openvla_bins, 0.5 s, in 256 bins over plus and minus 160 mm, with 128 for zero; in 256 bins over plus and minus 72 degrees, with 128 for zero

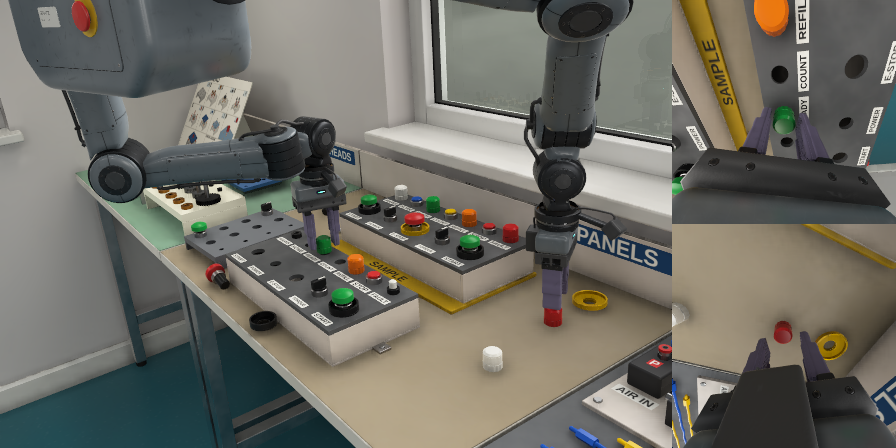R 362 115 1092, 10 92 37, 46 -38 81, 45. L -25 31 1297, 9 92 37, -95 19 -23, 36. Base. Camera 601, -10 -92 -37

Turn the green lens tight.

128 128 128 128 128 128 122 128 128 128 123 84 110 66 128 128 128
